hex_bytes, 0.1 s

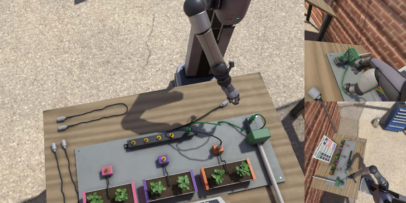R 384 1272 647, 12 99 1, 58 -6 -81, 36, tips 13 15 105, 20 63 105, 5 64 106, -8 34 55. Base. Camera 2263, 0 90 44, 100 0 0

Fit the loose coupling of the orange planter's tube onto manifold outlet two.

7E97BD8E17FC8D383D8B9800800800800800800800800800800800800800800800
